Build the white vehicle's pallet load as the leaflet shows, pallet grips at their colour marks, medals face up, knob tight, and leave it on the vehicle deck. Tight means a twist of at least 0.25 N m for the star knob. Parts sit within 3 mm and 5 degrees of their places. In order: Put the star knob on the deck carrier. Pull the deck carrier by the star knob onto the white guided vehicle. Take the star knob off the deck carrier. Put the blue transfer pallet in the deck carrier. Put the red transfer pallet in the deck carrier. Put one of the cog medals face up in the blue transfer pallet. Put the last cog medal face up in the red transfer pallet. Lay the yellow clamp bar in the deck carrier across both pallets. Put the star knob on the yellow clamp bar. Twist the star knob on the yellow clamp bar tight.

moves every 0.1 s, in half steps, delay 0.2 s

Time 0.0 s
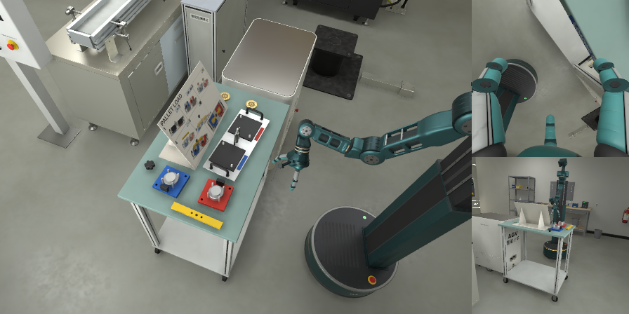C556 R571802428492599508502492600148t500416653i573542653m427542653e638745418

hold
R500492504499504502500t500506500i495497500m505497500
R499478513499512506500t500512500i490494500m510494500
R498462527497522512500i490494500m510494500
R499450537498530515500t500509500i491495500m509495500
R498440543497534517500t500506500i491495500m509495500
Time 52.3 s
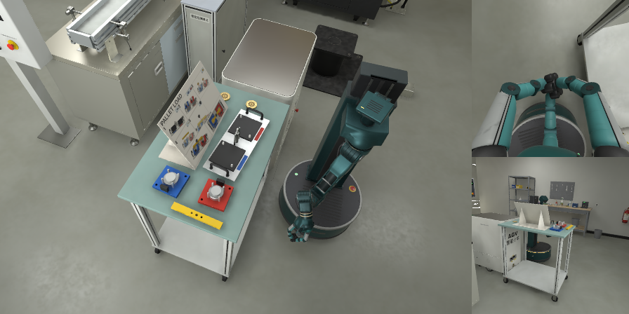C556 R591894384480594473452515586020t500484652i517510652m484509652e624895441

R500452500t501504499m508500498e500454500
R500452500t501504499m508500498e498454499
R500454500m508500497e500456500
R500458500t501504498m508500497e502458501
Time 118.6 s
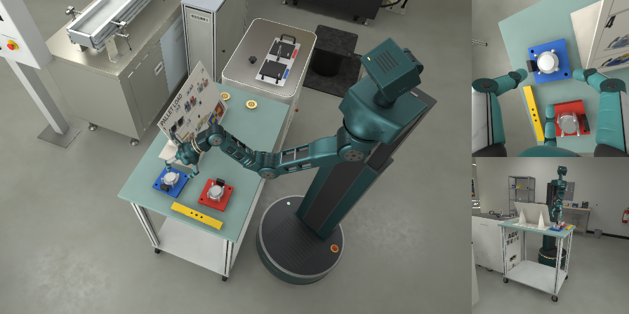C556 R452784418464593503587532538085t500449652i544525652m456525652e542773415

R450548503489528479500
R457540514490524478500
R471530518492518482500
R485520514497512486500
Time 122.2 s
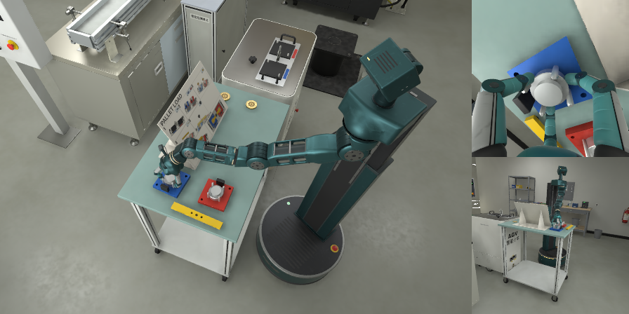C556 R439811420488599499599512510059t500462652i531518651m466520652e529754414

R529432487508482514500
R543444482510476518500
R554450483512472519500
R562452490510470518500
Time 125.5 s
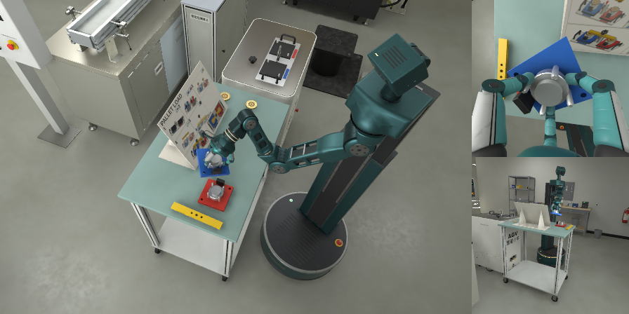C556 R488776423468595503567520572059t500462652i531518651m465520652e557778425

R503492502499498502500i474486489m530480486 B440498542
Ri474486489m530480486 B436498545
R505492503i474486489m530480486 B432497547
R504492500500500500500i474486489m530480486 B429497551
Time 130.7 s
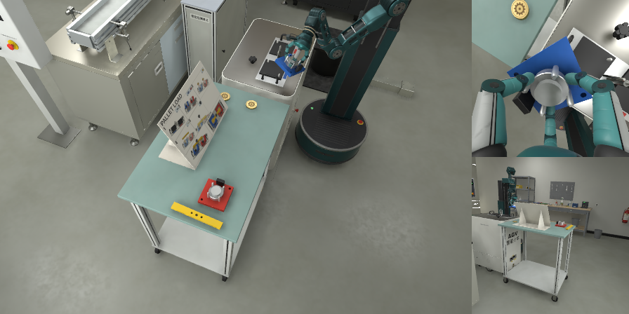C556 R582776579469594489528520594059t500462652i531518652m466520652e644778611

R496492511500496500500i475488490m531478485
R482494522504488498500i475488490m531478485
R467494541508480498500i475488490m531478485
R453496556508472498500i475489490m531478485
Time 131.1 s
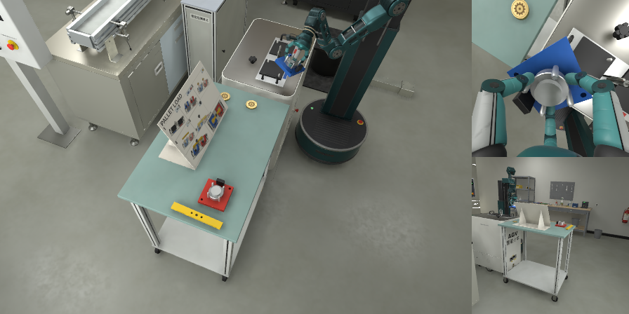C556 R582776580469594489528520594059t500462652i531518652m466520652e643777611

R448502564508468495500i475489490m531478485
R449508565503466490500i475489490m531478485
R457522561502468485500i475489490m531478485
R465538556502470480500i475489490m531478485
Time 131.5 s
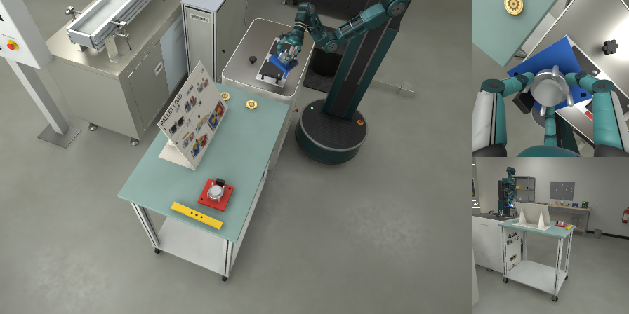C556 R573777590474596489511514598059t500462652i531518652m466520652e636771618

R474552547502474478500i475489490m531478485
R481560544502478478500i475489490m531478485
R487556534502482480500i475489490m531478485
R492546525504488486500i475489490m531478485
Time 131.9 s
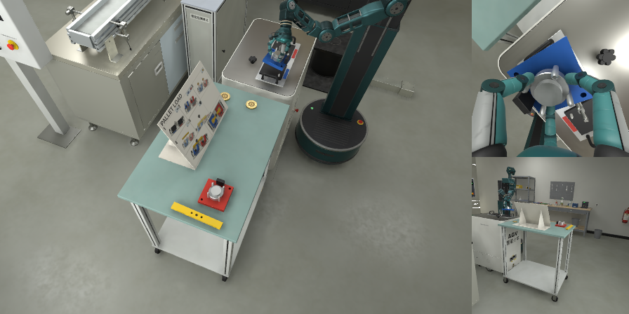C556 R566784600488598486493513599059t500462652i531518652m466520652e629761625

R496530514501494494500i475489490m530478485
R502518508501498498500i475489490m530478485
Ri475489490m530478485
R503496499i475489490m531478484
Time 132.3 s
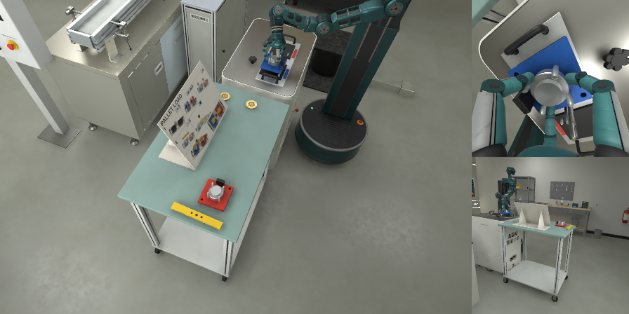C556 R563797607503599487483513598059t500462652i531518652m466520652e624753628

Ri475489490m530478484
Ri475489490m530478484
Ri475489490m530478485
Rt499524491i475489490m530478484
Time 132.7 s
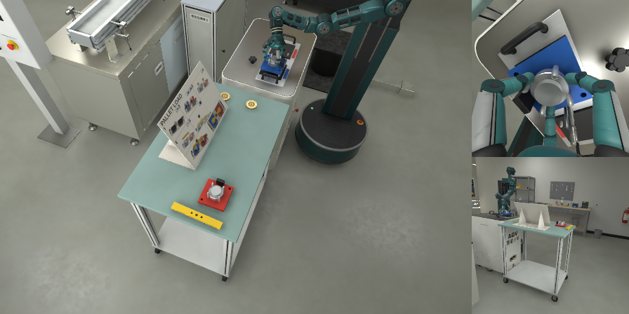C556 R563799607502599487483513598059t500462652i531518652m466520652e625753628

Ri475489490m530478484
Ri475489490m530478484
Ri475489490m530478485
R503494502i475489490m530478485
R506498501503500499500i475489490m530478485
R507502500i475489490m530478484
R505504499i475489490m530478485
R502504501i475489491m530478485
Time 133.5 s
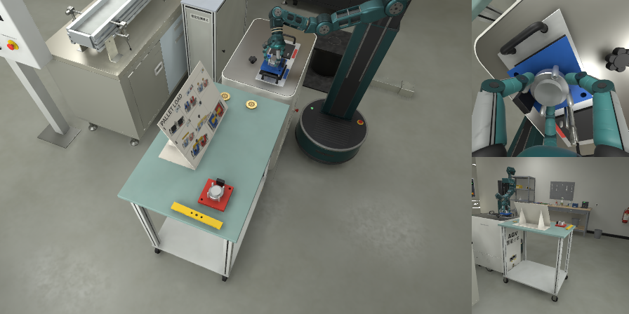C556 R564799607502599488483513598059t500462652i531518652m466520652e625753628

R502504501i475489491m530478485
R502504501i475489490m530478484
R503504502t499524492i475489490m530478485
R502504501t499524492i475489490m530478485
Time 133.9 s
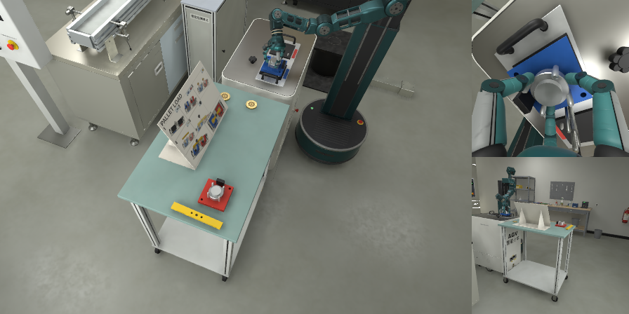C556 R564802607503599488483512598059t500462652i531518652m466520652e625754627

R502504501i475489490m530477485
R502504501i475489490m530477485
R502504501i475489490m530478485
R502502501i475489490m530478485
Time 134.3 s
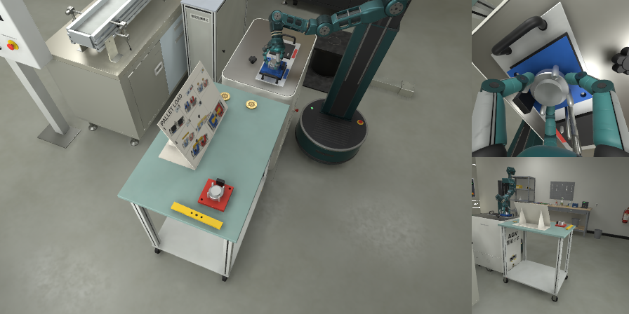C556 R564804607503599488483512598059t500462652i531518652m466520652e625755627

Ri475489490m530478485
R502502501i475489490m530477484
Ri476489490m530478485
R502508501t499522493i478490492m528481487
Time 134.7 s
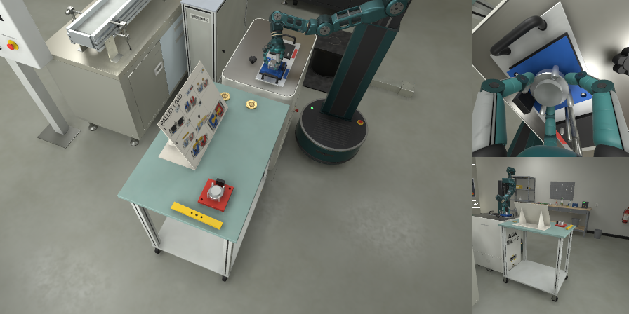C556 R564805607502599488483512598059t500462652i531518652m466520652e625755627

R502504501t500510497i490495497m513490496
R502498501t500499500i500500501m500500501
R503496499t500499500i501500500m499501500
Rt500499500i501501500m499501500
R503498499t500499500i501501500m499501500
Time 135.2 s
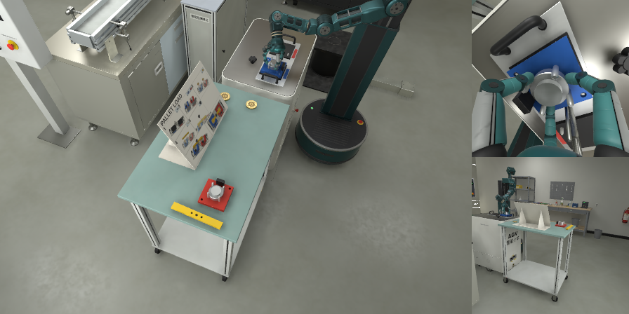C556 R564804607502599488483512598061t500460652i532518652m465520652e625755627

Rt500497500i503502500m497502500
Rt500492500i509505500m493504500
Rt500491500i509505500m492505500
Ri506504500m496502500
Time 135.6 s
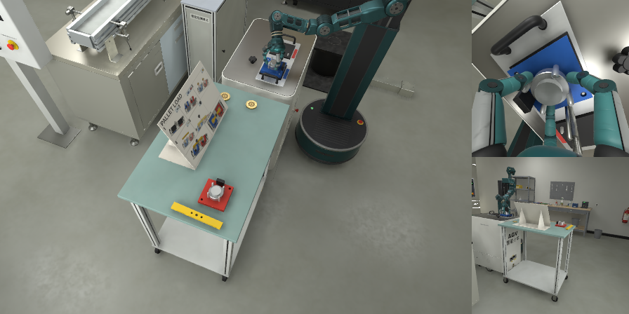C556 R564804607503599488483512598066t500458652i534520652m463521652e625755627

R500496500t500499500i502501500
R500480500m501499500
R500460500
R500442496501500503500
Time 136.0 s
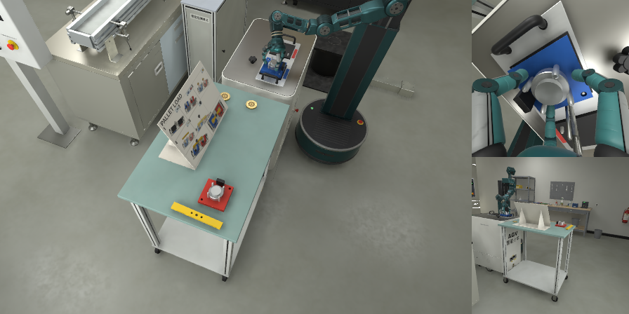C556 R564804607503599488483512598082t500450652i542524652m457525652e625755627

R502436489500502507500t500498500i503502500m498501500
R507442472501510514500
R513454454499516521500i502501500
R518466439499522525500
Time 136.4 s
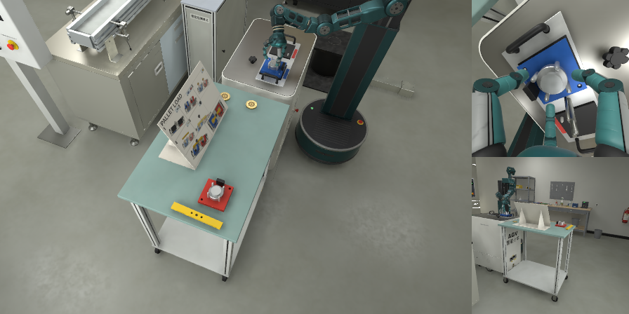C556 R564795606501599488483512598081t500451652i542524652m458525652e625754627

R520476431497526524500
R523488418494530522500
R523502414491530515500
R524516412488530512500
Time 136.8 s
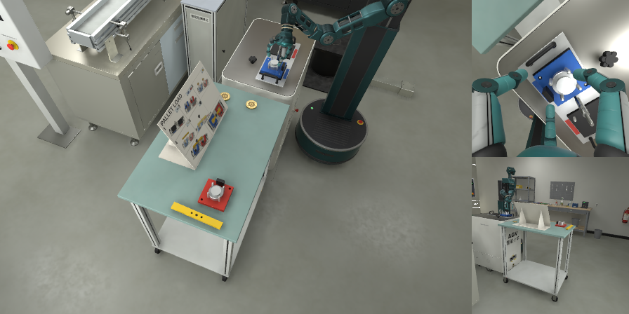C556 R567786595482598489496510599085t500449652i544525652m456526652e632766621

R521524417488528509500
R517524433489524507500
R512518456492516505500
R506510478496508502500
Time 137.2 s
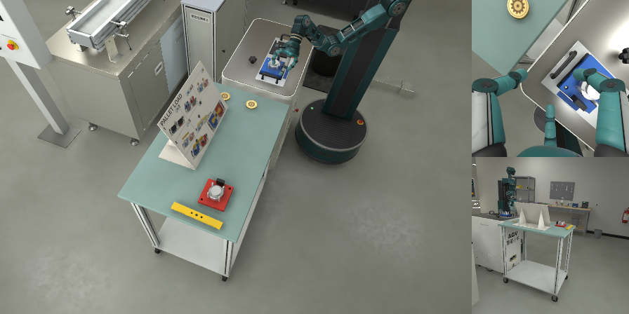C556 R571788577471595488516517597085t500449652i544525652m456526652e642776612

hold
hold
hold
hold
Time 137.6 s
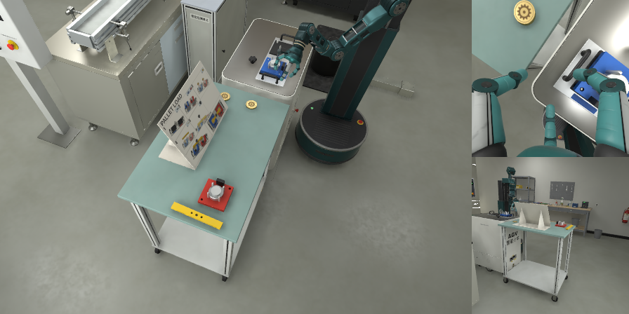C556 R572790571468594487523521595085t500449652i544525652m456526652e646779609

hold
R498502499
hold
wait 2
B501500500
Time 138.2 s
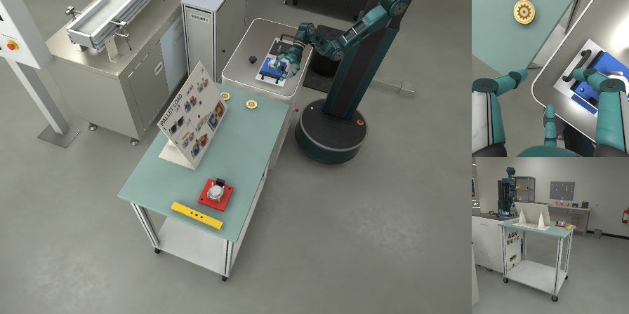C556 R572791571468594487523521595085t500449652i544525652m456526652e646779609

B505500500
B512500500
B519500499
B526500499
B532500498
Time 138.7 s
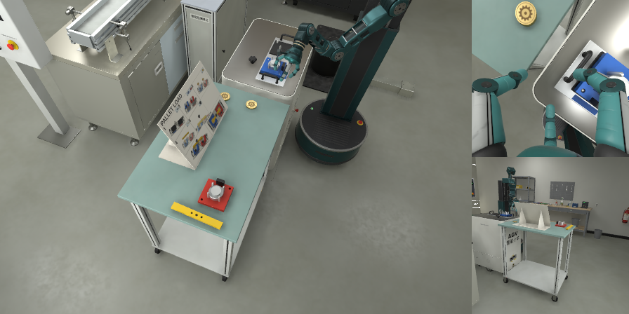C556 R571790570468594486522521595085t500449652i544525652m456526652e645779607

B537500498
R500500500 B543500498
B549500498
B554500498
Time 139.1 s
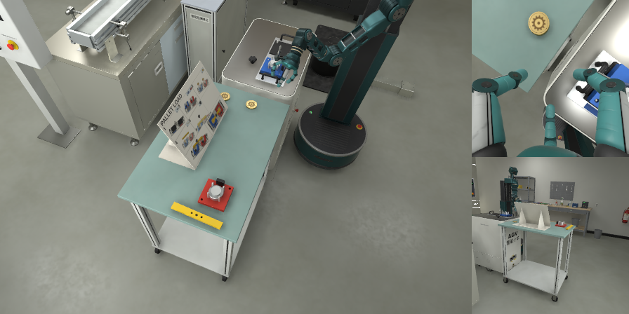C556 R567791558468594487523521595085t500449652i544525652m456526652e641779595

B558500498
B563500498
B567500498
B570500498
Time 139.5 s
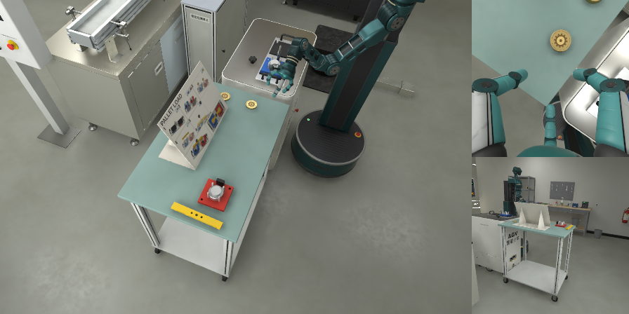C556 R559791539468594487523521595085t500449652i544525652m456526652e634779576

B572500498
B574500497
B576499497
B578499497
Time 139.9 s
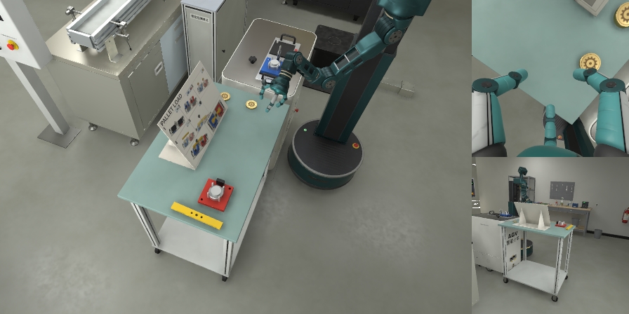C556 R549791513468594487523521595085t500449652i544525652m456526652e624779550

B579500499
B579500500
B577500499
B577500498
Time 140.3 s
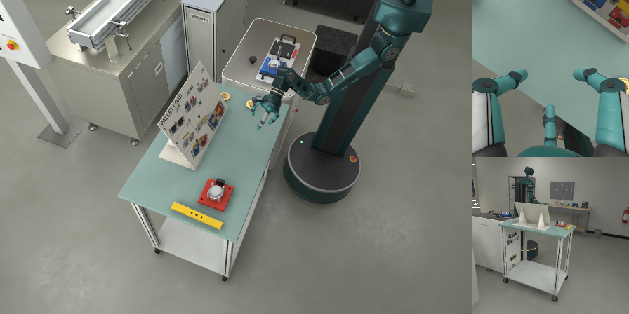C556 R537791484468594487524521595085t500449652i544525652m456526652e612779521

B575500498
B573500498
B570500498
B567500498
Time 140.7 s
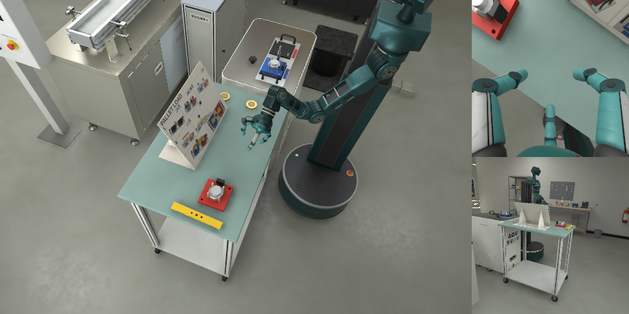C556 R527791459468594487525521595085t500449652i544525652m456526652e601779491

B563500498
B559500498
B555500498
B549500498
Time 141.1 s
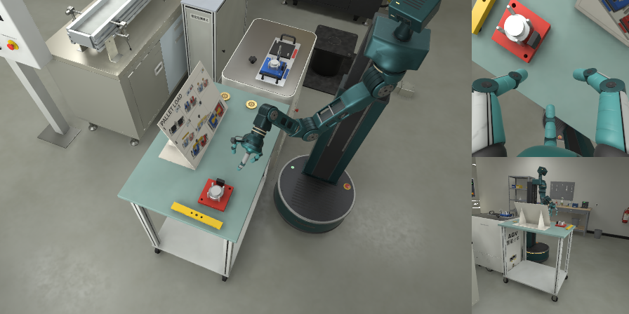C556 R515791430468594488525521595085t500449652i544525652m456526652e590779466

B544500499
B538500499
B533500499
B526500499
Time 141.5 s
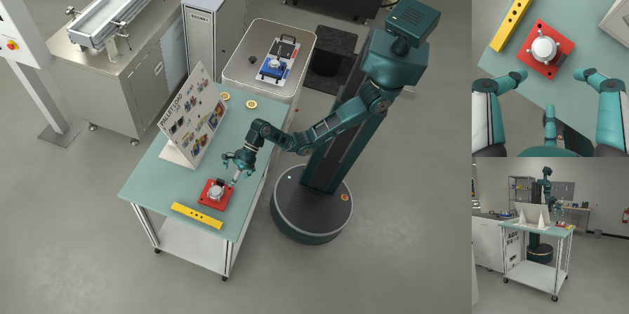C556 R508791413468594488526521594085t500449652i544525652m456526652e583779447

B520500500
B513500500
B507500500
hold
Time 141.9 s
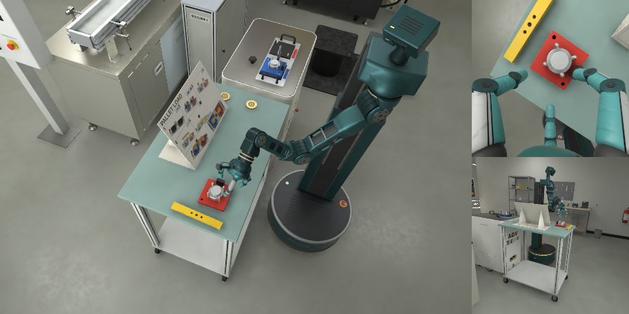C556 R503791401468594488526521594085t500449652i544525652m456526652e578779437

hold
hold
hold
hold
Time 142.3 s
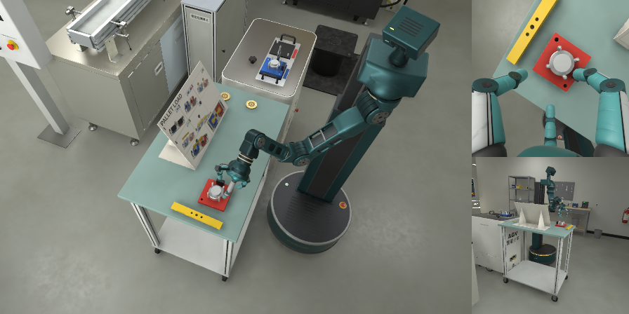C556 R502791400468594488526521594085t500449652i544525652m456526652e578779435

R483506501500502493500
R466512506498502487500
R451520508500502481500
R447524508499502474500
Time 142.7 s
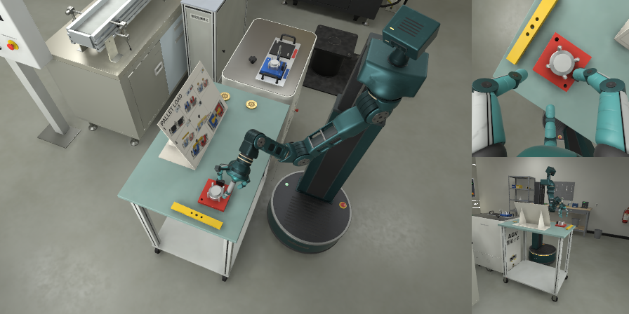C556 R502791400468594488526521594085t500449652i544525652m456526652e577778435

R452522506499502474500
R464520506498502476500
R476516505500500481500
R484508504499500486500
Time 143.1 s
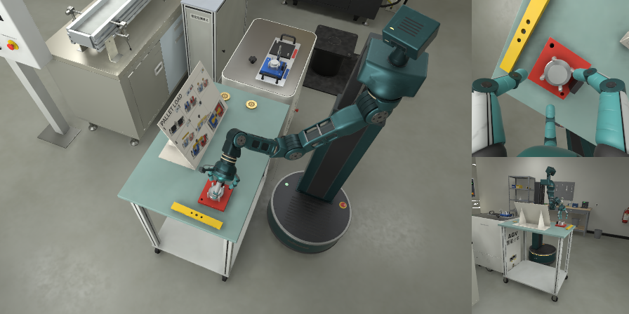C556 R492796402485598488531517594085t500449652i544525652m456526652e566767436

hold
hold
hold
hold
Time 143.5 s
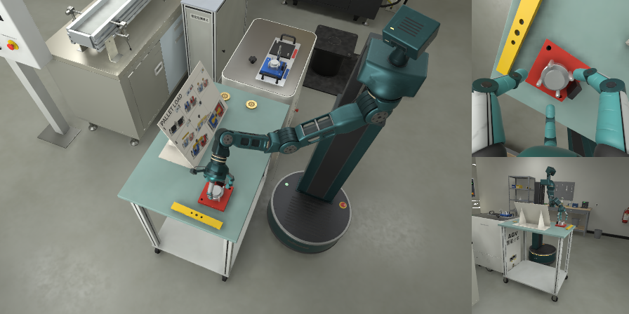C556 R488798402496599487533514594085t500449652i544525652m456526652e560758436

hold
R502520501500502500500t500502500i498499500m502499500
R502540504t500507500i491495499m509495499
R504550505t500502500i497499500m503499500
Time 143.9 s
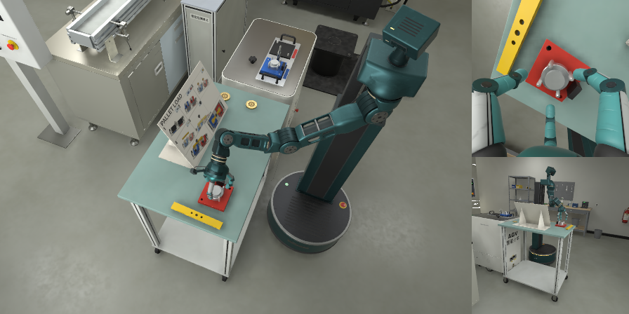C556 R488798402495599487533514593085t500449652i544525652m456526652e560758436

R501546503t500508500i490494499m510494499
R500542500t500498501i503502501m497502501
R500538500m497502500
R500522500t500496500
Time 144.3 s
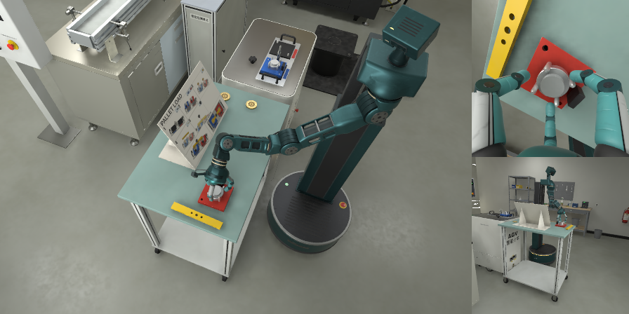C556 R489807403496599487534514593074t500454652i539522652m461522652e562761437

hold
R500504500i502501500
Rt500503500i498499500m502499500
Rt500509500i493496500m507496500
